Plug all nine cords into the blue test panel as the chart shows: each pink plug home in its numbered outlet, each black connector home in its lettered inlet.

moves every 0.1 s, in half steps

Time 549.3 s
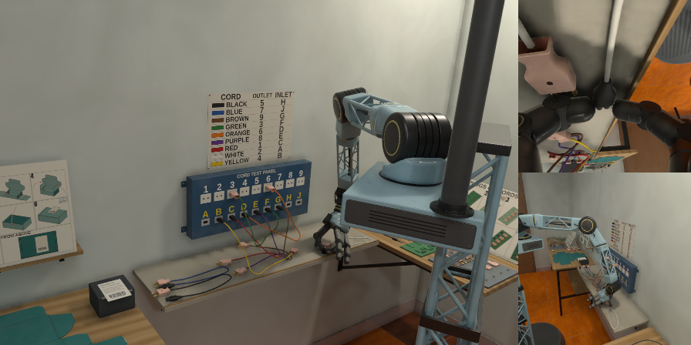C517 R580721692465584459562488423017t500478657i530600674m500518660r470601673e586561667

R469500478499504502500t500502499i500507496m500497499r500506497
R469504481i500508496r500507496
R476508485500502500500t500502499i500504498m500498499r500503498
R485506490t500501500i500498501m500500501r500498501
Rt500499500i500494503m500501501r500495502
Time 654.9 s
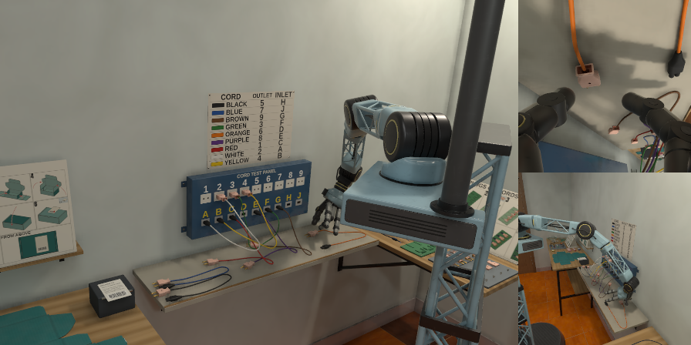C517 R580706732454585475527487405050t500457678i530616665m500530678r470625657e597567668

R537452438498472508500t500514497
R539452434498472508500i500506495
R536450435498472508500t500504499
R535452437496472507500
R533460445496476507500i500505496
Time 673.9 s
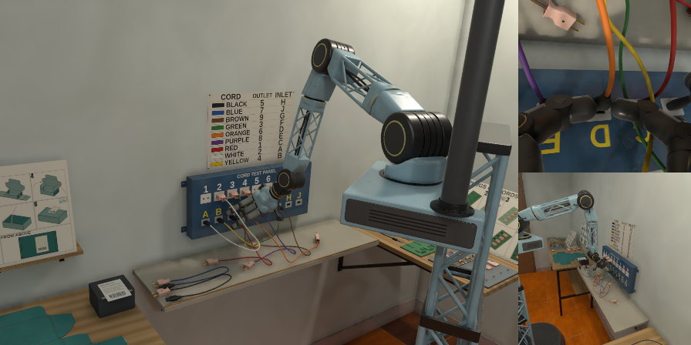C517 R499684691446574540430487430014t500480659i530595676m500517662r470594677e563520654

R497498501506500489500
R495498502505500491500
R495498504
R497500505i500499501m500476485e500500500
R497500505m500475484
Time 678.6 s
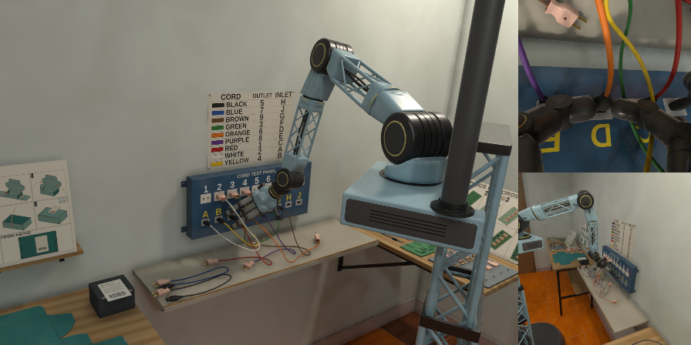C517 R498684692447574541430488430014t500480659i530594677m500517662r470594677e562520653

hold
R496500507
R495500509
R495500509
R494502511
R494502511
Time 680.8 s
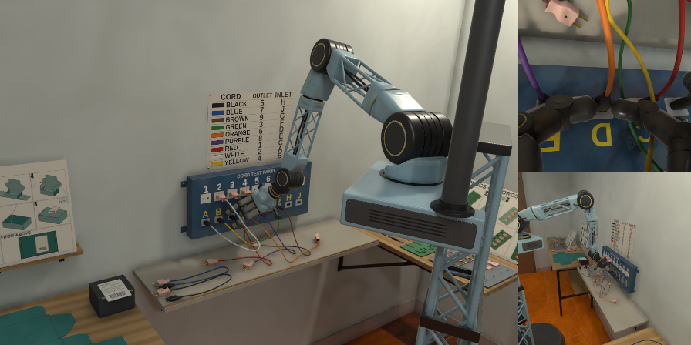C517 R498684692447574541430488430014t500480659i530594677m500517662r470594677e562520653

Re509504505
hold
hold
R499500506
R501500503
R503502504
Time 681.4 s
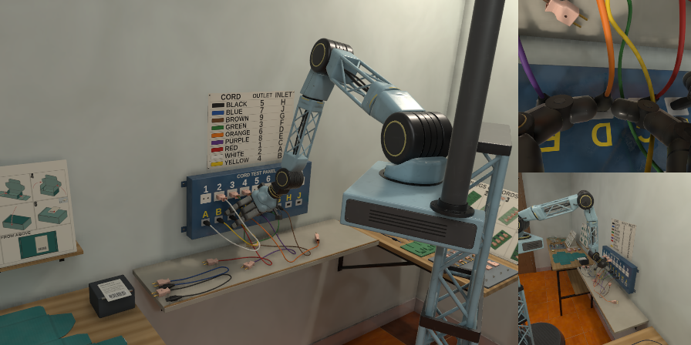C517 R498684692447574541430489430014t500480659i530594677m500517662r470594677e562520653

hold
R503502506
R502502508
hold
R501502510
R499502511
R496502511
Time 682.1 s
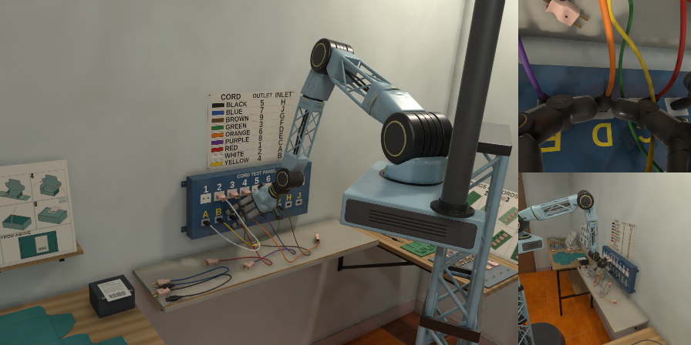C517 R498684692447574541430489430014t500480659i530594677m500517662r470594677e562520653

hold
hold
R499502506
R499502502
R501502498
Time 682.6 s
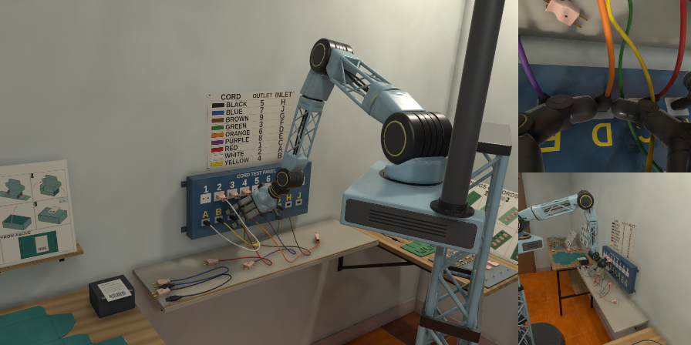C517 R498684692447574541430489430014t500480659i530594677m500517662r470594677e562520653

R503502495
R505500496
R503500495
R501500498
hold
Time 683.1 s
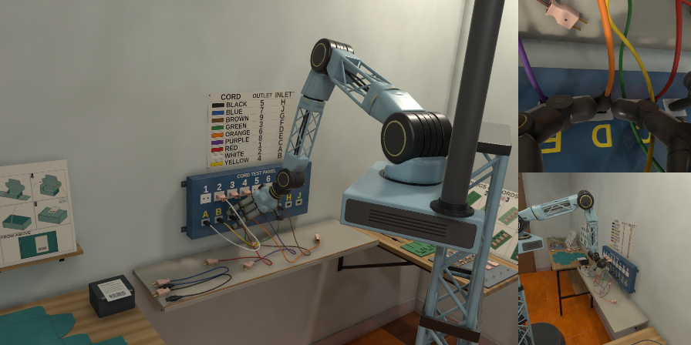C517 R499684692447574541430488430014t500480659i530594677m500517662r470594677e563520653

hold
hold
R498500504
hold
R497500505
R497500505
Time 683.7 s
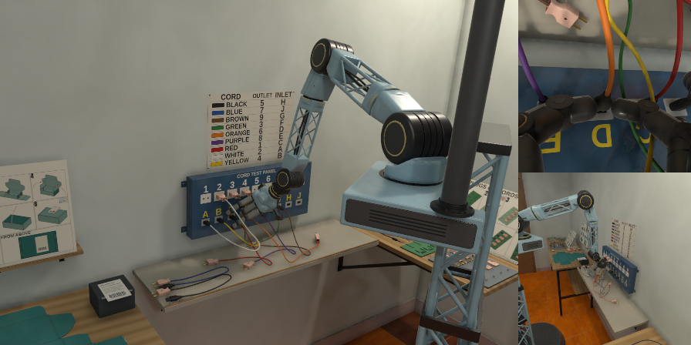C517 R499684692447574541430488430014t500480659i530594677m500517662r470594677e563520653

R496502507
R496502507
R495502509
R494502511
R494504511
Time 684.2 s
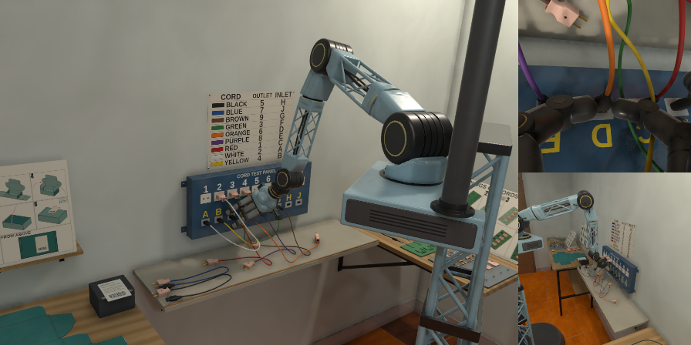C517 R498684692447574541430488430014t500480659i530594677m500517662r470594677e562520653

R493504512e509506505
Re511506506
hold
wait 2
R492502514
hold
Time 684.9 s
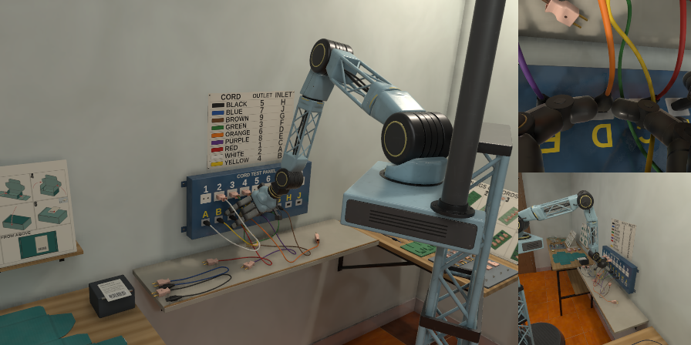C517 R498684693447574541429488430014t500480659i530594677m500517662r470594677e562520653

R490502515
R489504517
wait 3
R490504518
R488504518
R487504520
R486504522
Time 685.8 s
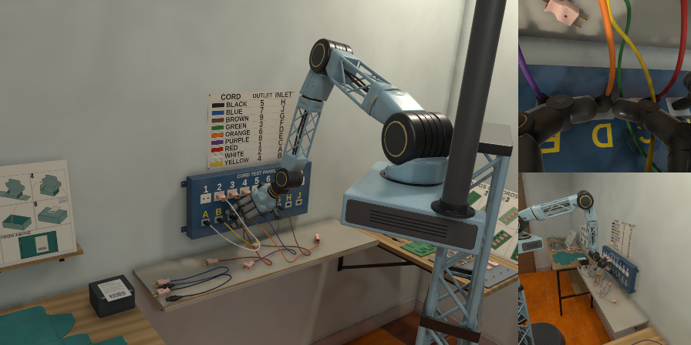C517 R498684693447574541429488430014t500481659i530594677m500518662r470594677e561520653

hold
R487504520499498502500
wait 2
R491504516
R494502511
R497502505
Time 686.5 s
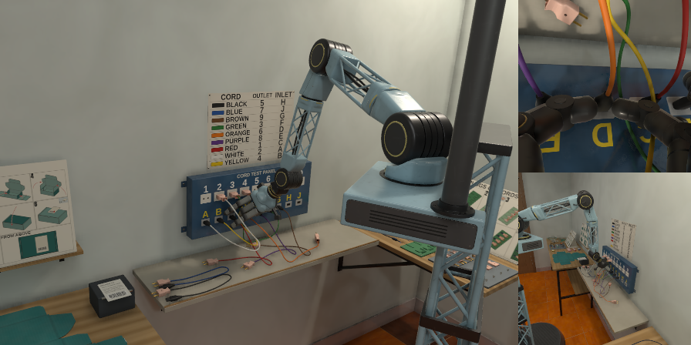C517 R498684693447574542429489431014t500481659i530594677m500517662r470594677e561520653

R502502501
R505502496e517502507
R507502492e515500506
R509500487e511498504
R512496482e512494502
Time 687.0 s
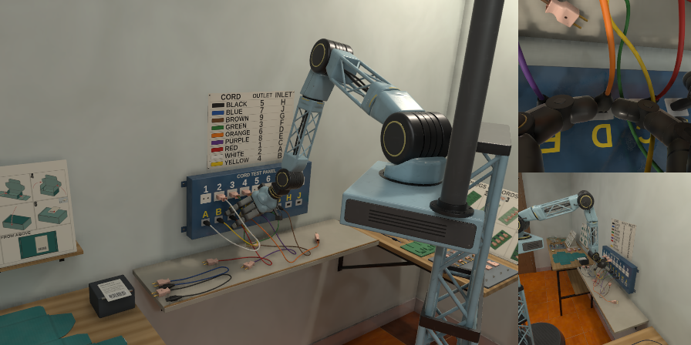C517 R499684692447574541430488430014t500480659i530594677m500517662r470594677e562520653

R509492487
R508492490t500515491m500475484
R504494493t500511494i500498500m500480489r500498501
Rt500510494i500499500m500482490r500499500
hold
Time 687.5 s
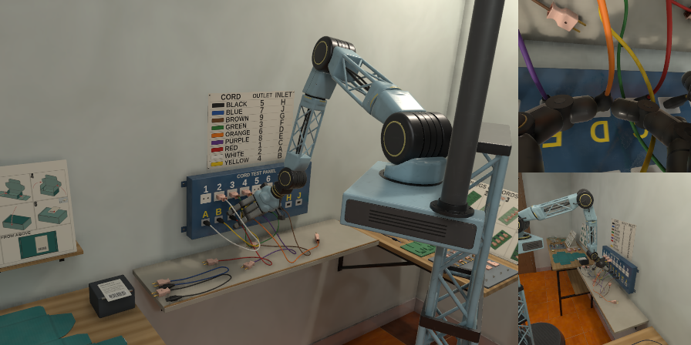C517 R500683689447574541430488430014t500480659i530592677m500517662r470593677e564518653

Ri500501499r500501499
hold
hold
R494500494
R487498491
R482498488
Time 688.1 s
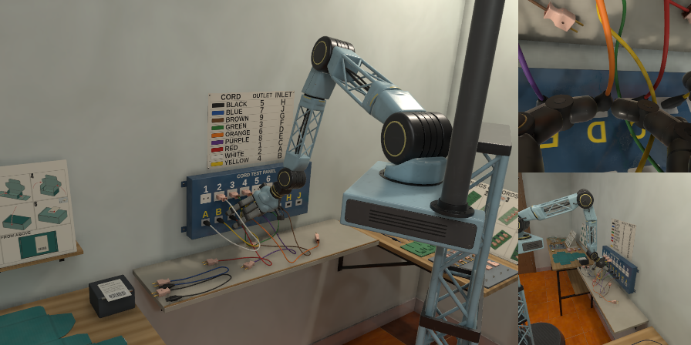C517 R499683688446574541430488430014t500480659i530593676m500517662r470594676e563518653

R482498488
R483500486
R482500488
R487502491t500511494i500501500
Rt500512493m500479488
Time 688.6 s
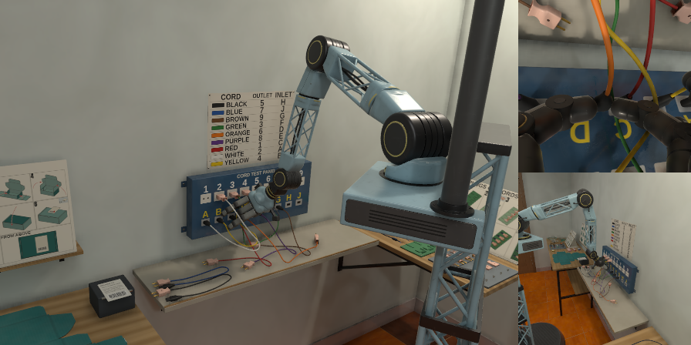C517 R495682685446574541430487430014t500480659i530593676m500517662r470594676e558518651

R505500503t500514492m500477486
R513500509t500515491m500475485
R517500514t500516491m500474484
R519500515
R518498512e520500509
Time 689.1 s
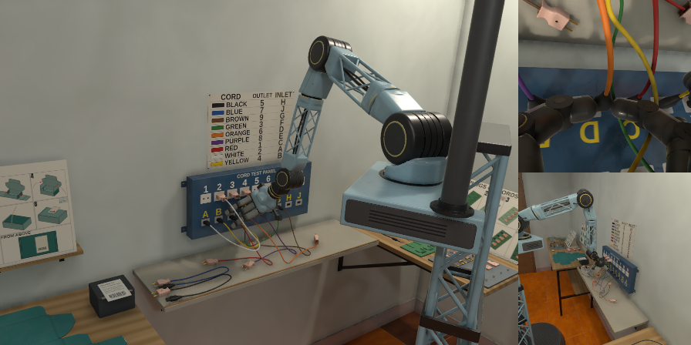C517 R498683688446574541430488430013t500480659i530594676m500517662r470594676e561518652

R515498510t500516490e520500509
R509500505t500513492i500499501m500479487r500499501
R504500502t500509494i500498501m500485491r500498501
Rt500509495i500499501m500485492r500499501
hold
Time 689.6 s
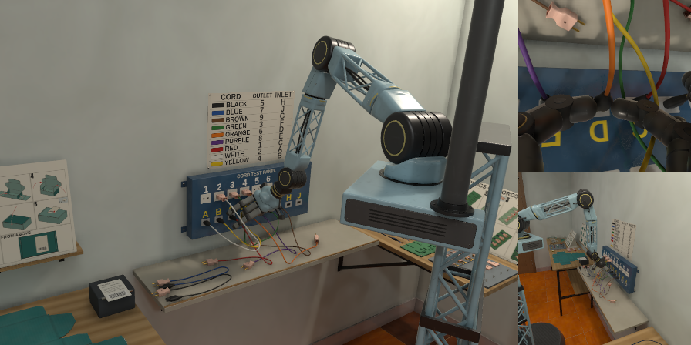C517 R500682689446574541430488430014t500480659i530593677m500517662r470593677e564518653

R500500500i500501499r500501500
R496506503502504496500
R494510503504506493500
R491508504t500510494i500501500m500484491r500501499
R494504506i500501500m500483490
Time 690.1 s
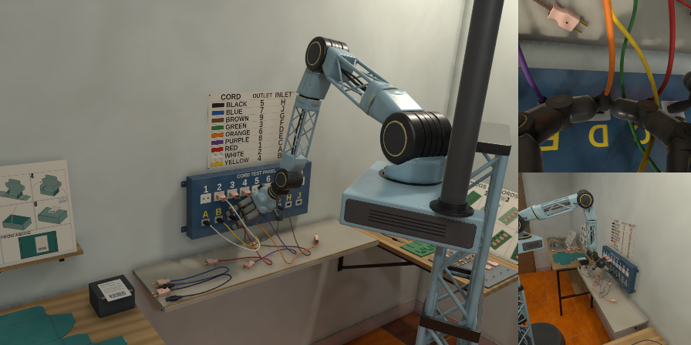C517 R499684690450575543428491432013t500480659i530594676m500517662r470594677e558519651

R498502508t500511493m500482489
R496500507
R494500506
R495500504
R496500507t500512493m500481489
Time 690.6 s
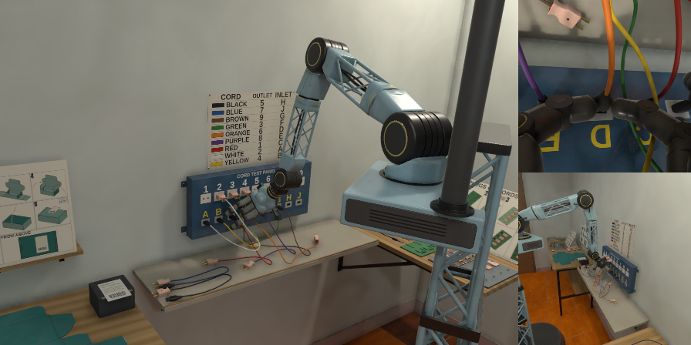C517 R498684692450575543428491431014t500480659i530594676m500517662r470595676e558519651

R494500506t500513492m500479487
R493500508t500515491m500477485
R491502511t500516490m500475483
R490502515t500517490m500474483
R487502516
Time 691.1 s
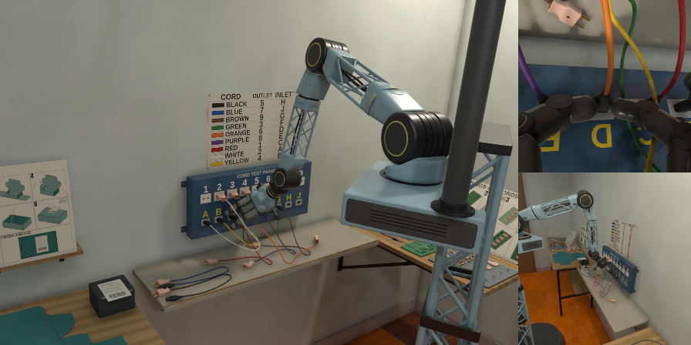C517 R498684693450575543428491432014t500480659i530594676m500517662r470595676e558519651

R486502517
R486502517
R486502517500500500500
hold
hold
R491502513
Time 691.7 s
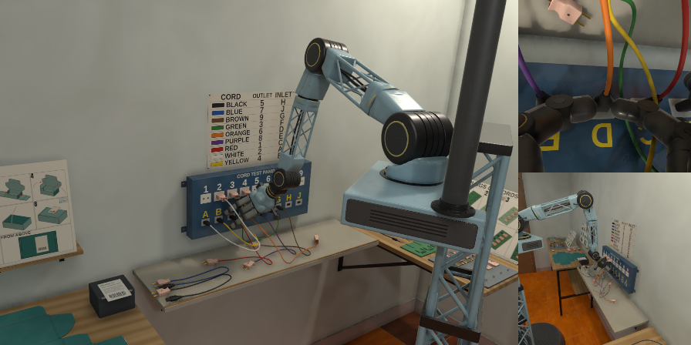C517 R498684693450575544427492432014t500480659i530594676m500517662r470596676e557520651

R493502508
R495502504
R497502501
R499502497
R502502496
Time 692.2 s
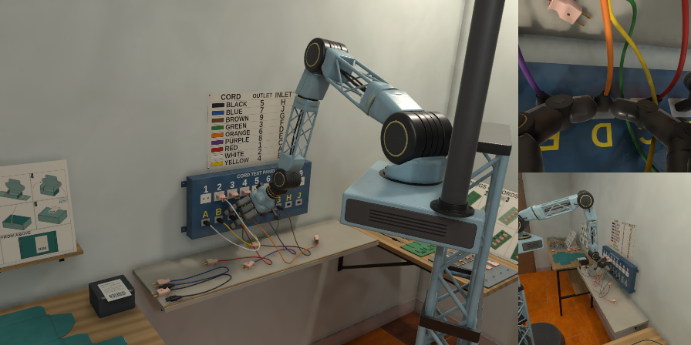C517 R498684693450574544428492431013t500480660i530594676m500516662r470596676e557519651

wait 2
R498500499
R497500501m500474483
Rt500513492i500508496m500480487r500507497
Rt500504496i500520489m500493494r500516491
Rt500498498i500520488m500503497r500524485
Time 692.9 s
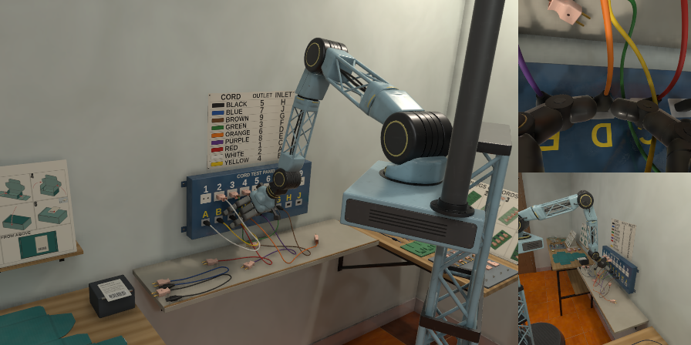C517 R498684693450574544428491431014t500480659i530606670m500517662r470605671e557519651

Ri500516490m500504498r500521486
Rt500497499i500515489r500518486
R499500502i500512490m500503500r500514487
Rt500497500i500511490m500503500r500511489
Rt500496501i500509492
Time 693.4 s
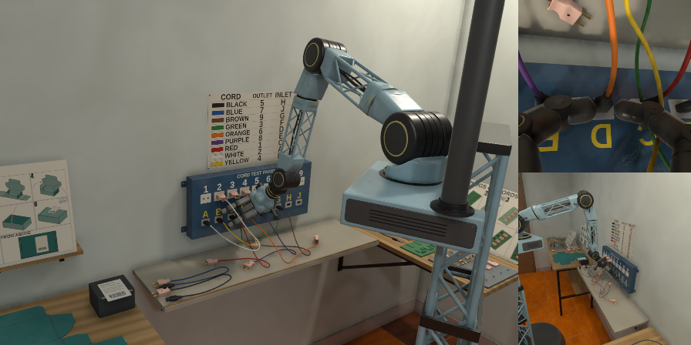C517 R497684693450575544427492432018t500479657i530622659m500521660r470629653e556519651

Ri500508493
Ri500507494r500502498
Rt500496502i500504496r500501500
Rt500496502i500502498m500499500r500500501
Ri500501499r500498502
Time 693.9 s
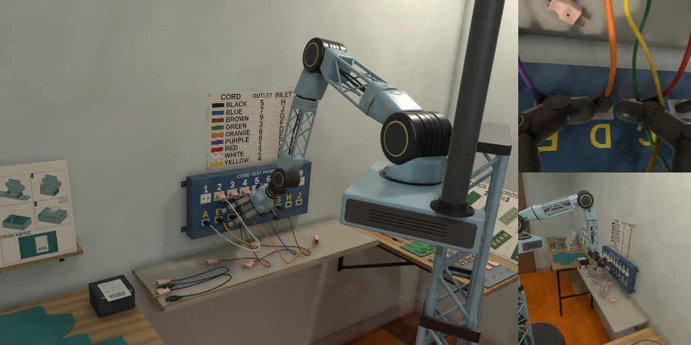C517 R497684693450575544427492432019t500478657i530628654m500521660r470629652e556519650

Rt500496502i500500499r500497503
R501500498500504500500i500499500r500498502e498500499
R503500495503506499500t500495502i500499500r500498502
R506502494503506499500t500496502i500499501m500500501r500498502
R506504494
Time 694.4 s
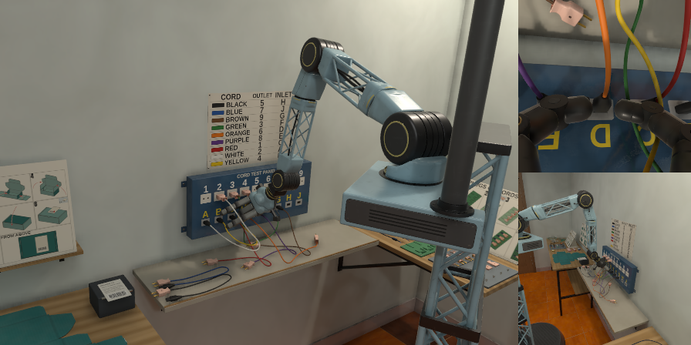C517 R498684692452574547425494434022t500475659i530626655m500520660r470626656e554519649

Rt500499501i500500501
R501502498i500500501
Rt500500501
Rt500501500i500499501
hold
Rt500501499
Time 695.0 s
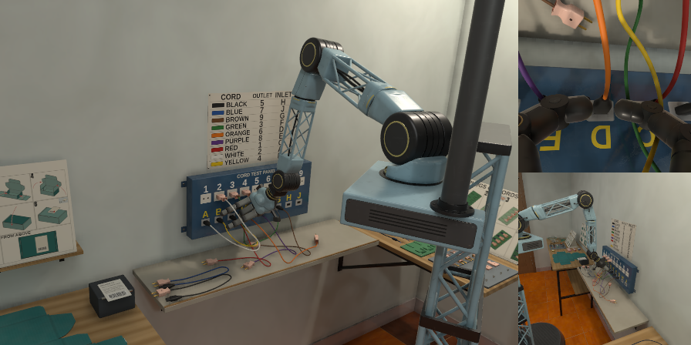C517 R499685692452574547425494434021t500476659i530625657m500520660r470625657e553519649

Rt500501499
R498502499t500502499
R497504496503502499500
R498506495505506496500t500502500m500498500
Rt500505500m500495500
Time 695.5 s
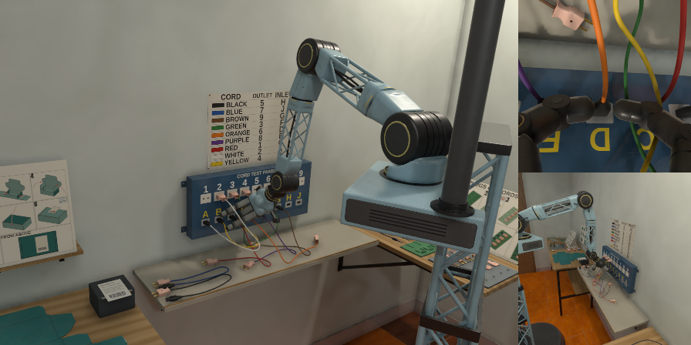C517 R498685691454574549424496436018t500478658i530624657m500519660r470625657e550520648

Rm500495500
Rt500499500m500495500
Rm500495500
Rt500500499m500499500
Rt500506497i500499501m500494496r500497503
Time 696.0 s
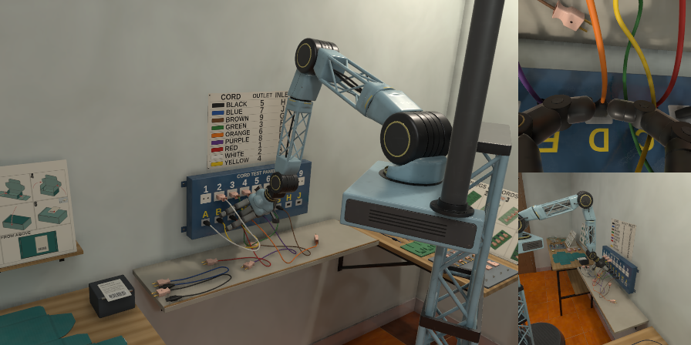C517 R498685691455574550423496436011t500479658i530624657m500513660r470625657e549520647

Rt500512494i500495504m500486491r500494505
Rt500516492i500492507m500479486r500493506
Ri500492506r500492506
Rt500515492i500492506r500492506
R496500503i500492506m500478487r500492506
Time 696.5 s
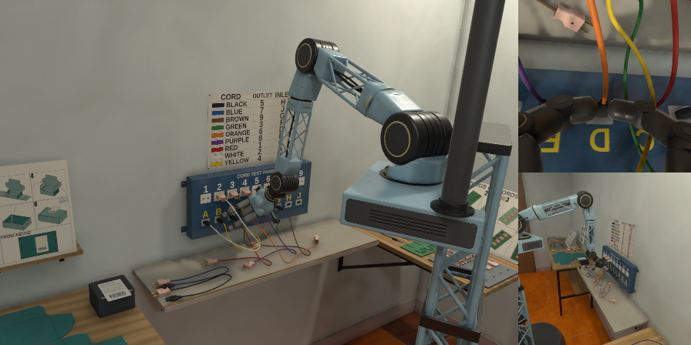C517 R499685691455574550423496436009t500481658i530616664m500513660r470616664e549520647

Ri500492505m500478486r500492505
Rt500515491i500492505r500492505
Rt500516491i500492505m500478486r500492505
Ri500492505r500492505
Ri500492505r500492505
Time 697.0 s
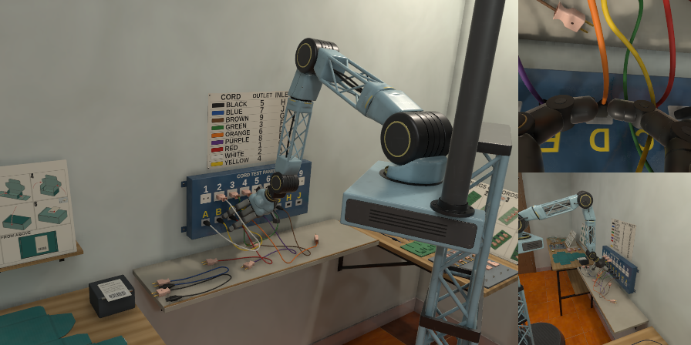C517 R499685691455574550423496436009t500481658i530607670m500513660r470603673e549520647

Ri500492505r500494503
R495498504i500492505m500477485
R494498506
R491500509i500495502r500498501
R489500512
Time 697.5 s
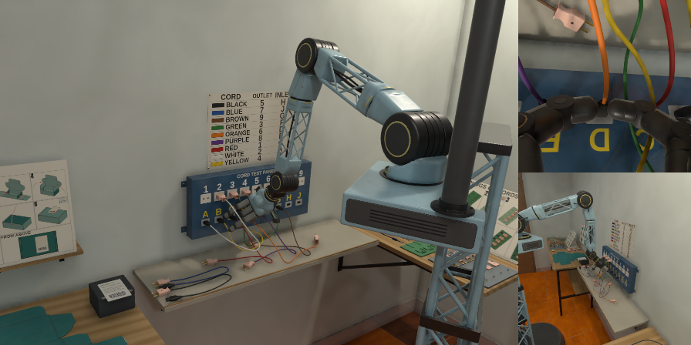C517 R499685691455574549423496436009t500481658i530601673m500513660r470597676e549520647

R487500516
R485500519i500495503r500498500
R484500521i500493503r500499500
R480502523
R479502525i500496502r500499500
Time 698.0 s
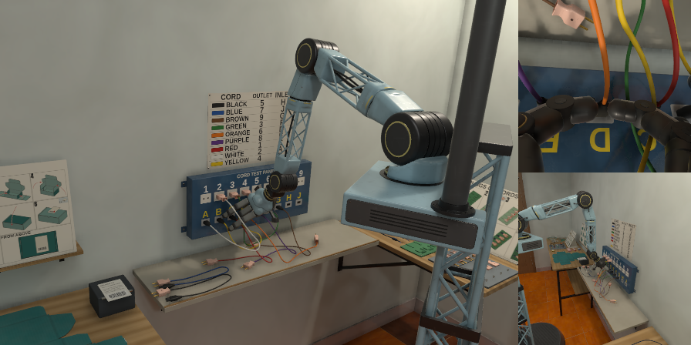C517 R498685692455574549423496436009t500481658i530598675m500513660r470595676e549520647

Ri500496502r500499500
hold
R487502516
R489502512
R490502510
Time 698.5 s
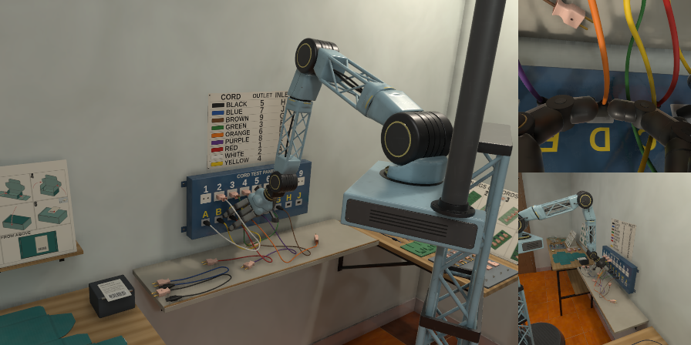C517 R498685692455574549424496436009t500481658i530598675m500513660r470594676e549520647

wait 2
R492502510
R494502506
R496502503
R497502501i500497501m500477486r500501500
Rt500511494i500505498m500484490r500509496
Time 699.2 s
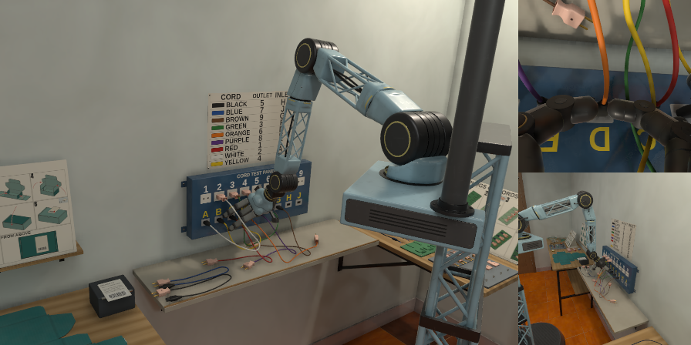C517 R498685692455574550424496436008t500481658i530597675m500513660r470595676e549520647

R497502501t500503498i500517490m500497496r500517491
Rt500496500i500522487m500507499r500522487
Rt500495500i500516489m500509500r500517489
Ri500515488m500510501r500515489
Rt500497500m500508501r500510492
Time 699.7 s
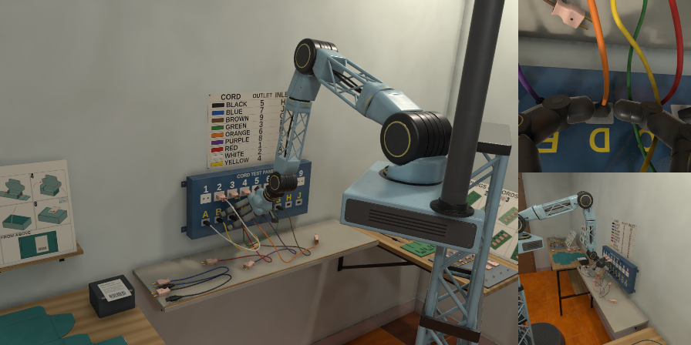C517 R498686692455574550423496436020t500477658i530616664m500520659r470620661e548520647

Rt500499500i500512490m500506501
Ri500511490
Ri500512488
Ri500512488m500502501
Ri500511488m500501501
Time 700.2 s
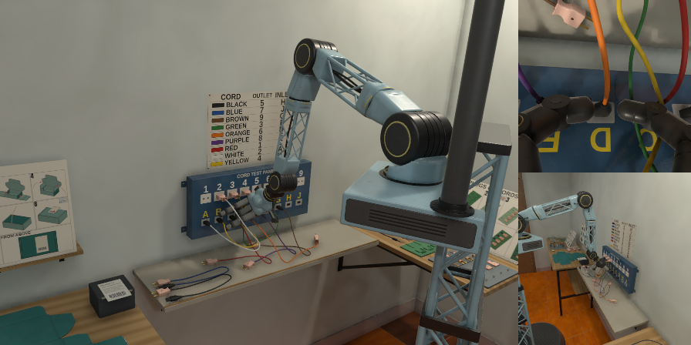C517 R498685692455574550423496437023t500477658i530624657m500523660r470625657e548520647

Ri500510489
Rm500500501
R499500497i500507493m500500501
R501498494i500507493m500499501
R505494491t500499500i500507494
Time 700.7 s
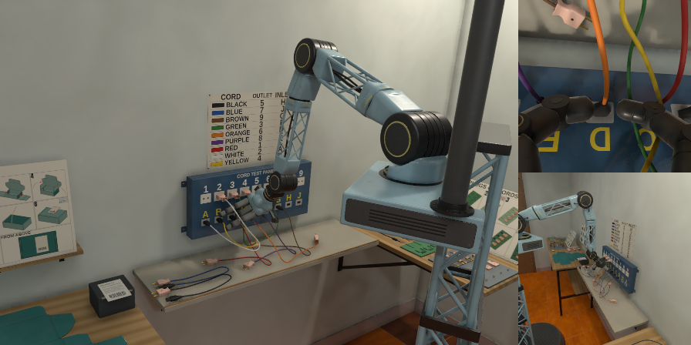C517 R498685692455574550423496436022t500477658i530623657m500522661r470625657e548520647

hold
Ri500507494
Ri500507494
Rm500499500
Rt500501500i500503497m500499499
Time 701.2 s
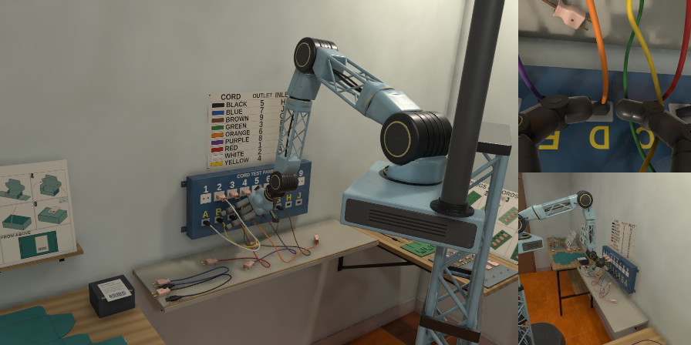C517 R498685691455574550423497436022t500476658i530630651m500521661r470625657e548519646

Ri500499501
Ri500494506
Ri500494506
R501498498m500501500
R508490490e509488500
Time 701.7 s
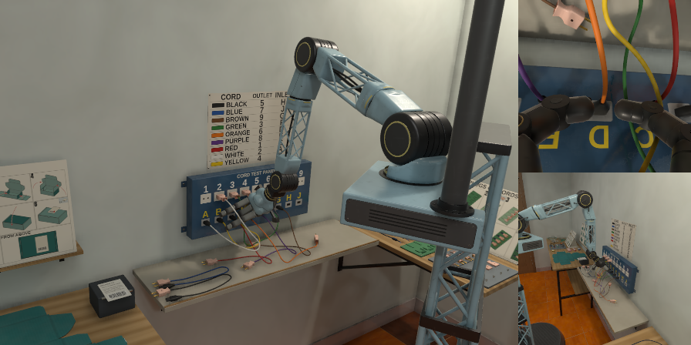C517 R498684691455574550423496436020t500477658i530626656m500521660r470625657e548519647

R515478481e514476496
R530476478i500499501
R542482482
R550488489
R556494494
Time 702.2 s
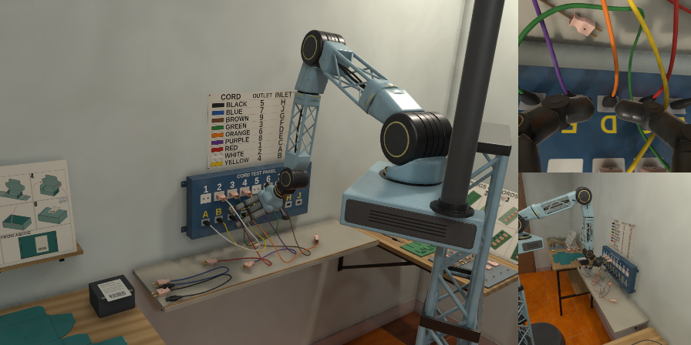C517 R509680686455574550423497436021t500477658i530625657m500521660r470625657e553513646

R562494495e545492518
R563494494e549492518
R567494494
R571494491
R577492488
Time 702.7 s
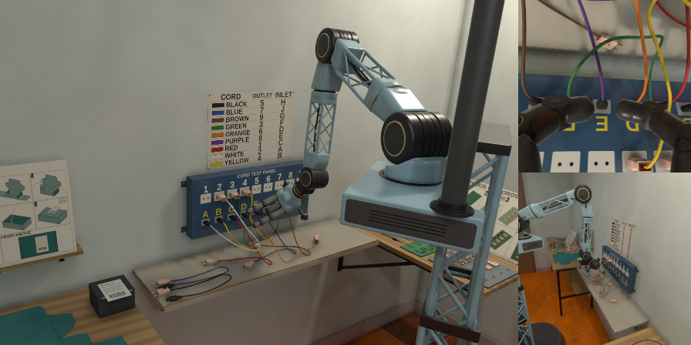C517 R527678684455574550423496436021t500477658i530625657m500521660r470625657e565511650

R583492486e558492514
R586496493498502499500e560492515
R588500498495506497500e559492512
R586508509490514497500e556492510
R586516522486522497500e551494507
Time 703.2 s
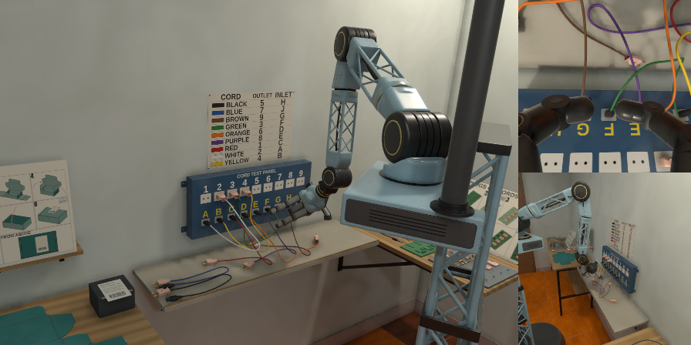C517 R550678684460577549419495442021t500477658i530625657m500521660r470625657e581508654

R583520532482526495500e543494505
R581522536480528491500e537494502
R578522536480530491500
R578522536480530491500
R576522535482528492500
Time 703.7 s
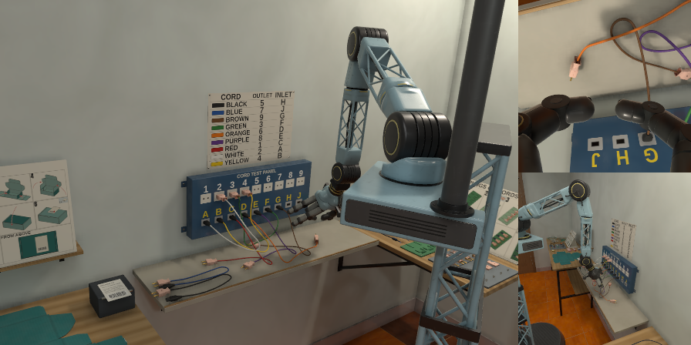C517 R573684693478588543406492467021t500477658i530625657m500521660r470625657e592508655

R572522535482528492500
R560518528485522494500
R543512521489516496500
R524506511493510496500
hold
